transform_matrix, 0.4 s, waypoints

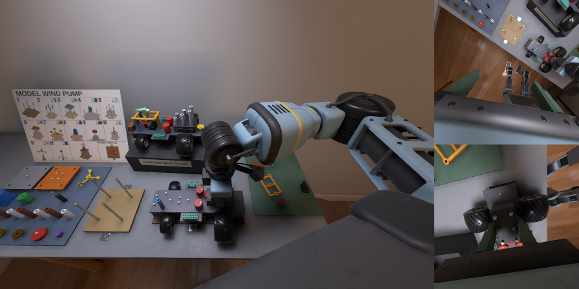R 389 -110 111, -1 0 -100, -94 33 1, 43. L 367 225 464, 0 0 -100, 0 -100 0, 110. Base. Head -20 45. Camera 190 -28 535, 67 -24 -71, -34 -94 0
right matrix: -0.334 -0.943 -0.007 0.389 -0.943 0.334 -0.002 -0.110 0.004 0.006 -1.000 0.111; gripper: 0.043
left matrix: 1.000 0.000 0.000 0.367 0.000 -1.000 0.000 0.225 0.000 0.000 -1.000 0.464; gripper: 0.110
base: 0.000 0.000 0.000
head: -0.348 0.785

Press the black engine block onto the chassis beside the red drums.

right matrix: -0.333 -0.943 -0.007 0.388 -0.943 0.333 -0.002 -0.111 0.004 0.006 -1.000 0.104; gripper: 0.033
left matrix: 1.000 0.001 0.000 0.367 0.001 -1.000 0.000 0.225 0.000 0.000 -1.000 0.464
